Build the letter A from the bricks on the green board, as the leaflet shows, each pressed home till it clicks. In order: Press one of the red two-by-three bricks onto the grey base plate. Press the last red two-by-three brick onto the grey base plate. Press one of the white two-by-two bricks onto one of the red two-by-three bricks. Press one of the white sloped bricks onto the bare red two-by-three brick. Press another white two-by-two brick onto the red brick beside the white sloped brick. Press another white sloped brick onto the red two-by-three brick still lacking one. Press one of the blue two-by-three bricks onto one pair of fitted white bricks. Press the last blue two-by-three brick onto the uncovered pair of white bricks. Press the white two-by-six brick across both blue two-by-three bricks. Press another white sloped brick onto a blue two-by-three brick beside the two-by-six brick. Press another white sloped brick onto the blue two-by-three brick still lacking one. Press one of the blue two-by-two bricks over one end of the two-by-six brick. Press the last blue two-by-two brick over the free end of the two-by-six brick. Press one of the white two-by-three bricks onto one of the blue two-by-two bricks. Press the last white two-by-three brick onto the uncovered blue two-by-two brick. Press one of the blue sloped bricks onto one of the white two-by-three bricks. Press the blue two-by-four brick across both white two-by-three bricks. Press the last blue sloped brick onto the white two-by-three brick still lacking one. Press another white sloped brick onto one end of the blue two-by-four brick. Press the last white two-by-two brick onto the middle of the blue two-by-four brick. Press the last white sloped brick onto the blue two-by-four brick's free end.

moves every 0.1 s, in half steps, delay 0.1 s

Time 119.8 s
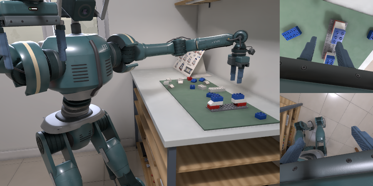C518 R441524375500600499431500427110e368486380 L618580519500600501517501402045e548537549

L494534595500502500500
L494534595
L494534595500502500500
L495534594
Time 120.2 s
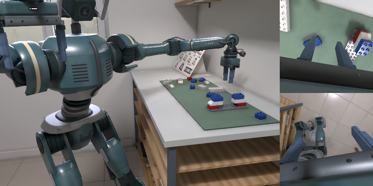C518 R441524375500600499431500427110e368486380 L617586538500600501516501401045e544538556

L495534594500502500500
L496536591
L496538588499502498500
L496536571
